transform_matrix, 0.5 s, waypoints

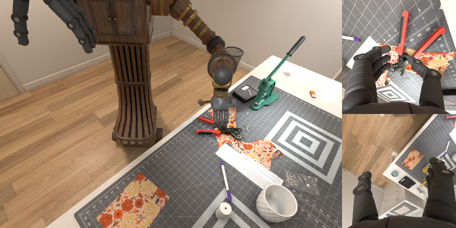R 666 12 543, 0 0 -100, 0 100 0, 126, tips 0 -75 145, 23 74 147, 0 74 147, -23 74 147. L 491 500 89, 18 9 -98, -98 -4 -18, 38, tips 0 29 145, 23 -27 146, 0 -27 146, -23 -27 146. Camera 1069 260 740, -69 3 -73, -1 100 4
right matrix: -1.000 -0.001 0.000 0.666 -0.001 1.000 0.000 0.012 0.000 0.000 -1.000 0.543; gripper: 0.126; thumb: 0.000 -0.075 0.145; index: 0.023 0.074 0.147; middle: 0.000 0.074 0.147; ring: -0.023 0.074 0.147
left matrix: 0.053 -0.983 0.178 0.491 -0.995 -0.037 0.092 0.500 -0.084 -0.182 -0.980 0.089; gripper: 0.038; thumb: 0.000 0.029 0.145; index: 0.023 -0.027 0.146; middle: 0.000 -0.027 0.146; ring: -0.023 -0.027 0.146

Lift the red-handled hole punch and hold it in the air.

left matrix: 0.049 -0.998 0.050 0.497 -0.999 -0.049 -0.004 0.503 0.006 -0.050 -0.999 0.034; gripper: 0.030; thumb: 0.000 0.025 0.145; index: 0.023 -0.024 0.146; middle: 0.000 -0.024 0.146; ring: -0.023 -0.024 0.146
